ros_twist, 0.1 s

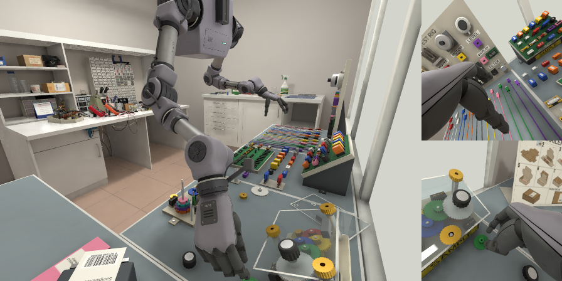R 478 -572 58, 35 18 -92, 34 -94 -6, 6, tips 15 31 125, 22 62 126, 5 43 74, -11 40 66, -27 37 59. L 290 320 189, 24 0 -97, -97 0 -24, 96, tips 15 12 123, 26 -105 124, 5 -106 125, -16 -106 122, -40 -102 103. Base. Camera 576 -824 391, -52 80 -31, 84 54 -1

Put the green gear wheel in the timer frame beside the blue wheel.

right_twist: {linear: {x: 0.017, y: 0.001, z: -0.049}, angular: {x: 0.00, y: 0.00, z: 0.00}}
right_gripper: {position: 0.006}
right_thumb: {thumb_x: 0.000, thumb_y: 0.000, thumb_z: 0.000}
right_index: {index_x: 0.000, index_y: 0.000, index_z: 0.000}
right_middle: {middle_x: 0.000, middle_y: 0.000, middle_z: 0.000}
right_ring: {ring_x: 0.000, ring_y: 0.000, ring_z: 0.000}
right_little: {little_x: 0.000, little_y: 0.000, little_z: 0.000}
left_twist: {linear: {x: 0.000, y: 0.000, z: 0.000}, angular: {x: 0.00, y: 0.00, z: 0.00}}
left_gripper: {position: 0.096}
left_thumb: {thumb_x: 0.000, thumb_y: 0.000, thumb_z: 0.000}
left_index: {index_x: 0.000, index_y: 0.000, index_z: 0.000}
left_middle: {middle_x: 0.000, middle_y: 0.000, middle_z: 0.000}
left_ring: {ring_x: 0.000, ring_y: 0.000, ring_z: 0.000}
left_little: {little_x: 0.000, little_y: 0.000, little_z: 0.000}
cmd_vel: {linear: {x: 0.000, y: 0.000}, angular: {z: 0.00}}
